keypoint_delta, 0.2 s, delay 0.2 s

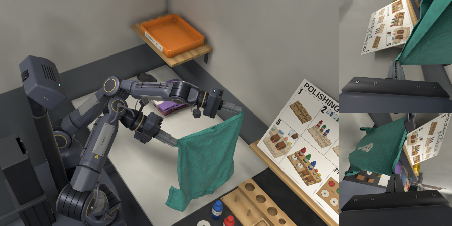R 38 959 799, 85 49 -19, 48 -87 -11, 2. L 282 965 961, 96 14 -25, -14 99 4, 2. Base. Camera 1404, 2 72 70, 100 -3 0

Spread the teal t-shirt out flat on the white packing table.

R489523531487514494485523493 L483523527497513501498522500 B500500500
